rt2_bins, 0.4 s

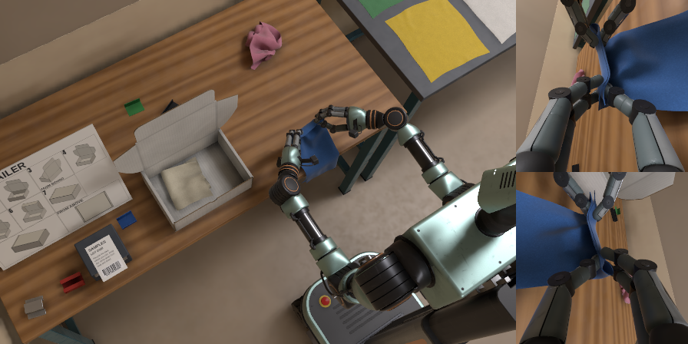R 589 -38 909, 62 70 -35, 49 0 87, 0, tips 0 -6 146, 12 6 147, -12 6 148. L 584 52 901, 64 -68 -36, -49 -1 -87, 0, tips 0 6 147, 12 -6 148, -12 -5 148. Base. Camera 63 644 2476, 28 -25 -93, -54 -84 6

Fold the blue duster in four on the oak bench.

0 161 129 113 126 138 126 255 128 128 128 128 128 128 128 128 128 160 128 113 129 140 130 255 128 128 128 128 128 128 128 128 128 128 128 128
